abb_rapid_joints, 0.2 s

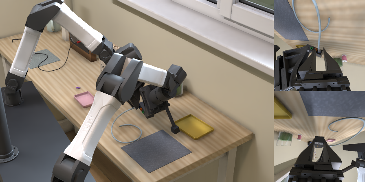R joints 27 51 72 32 47 -55, 496 24 72, -4 75 -66, -100 -4 1, 29. L joints 27 25 108 14 93 34, 457 82 86, 50 -19 -84, -7 96 -27, 24. Camera -184 -1215 1008, 39 77 -51, 89 -45 -1
T_ROB_R: MoveAbsJ [27.0,51.0,71.7,32.0,46.6,-54.8], vmax, fine, tool0;
T_ROB_R: g_MoveTo 29.2;
T_ROB_L: MoveAbsJ [26.8,25.3,108.4,13.7,93.1,34.3], vmax, fine, tool0;
T_ROB_L: g_MoveTo 24.4;

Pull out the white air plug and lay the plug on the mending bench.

T_ROB_R: g_MoveTo 19.2;
T_ROB_L: MoveAbsJ [26.8,25.6,108.2,13.7,93.1,34.3], vmax, fine, tool0;
T_ROB_L: g_MoveTo 24.5;
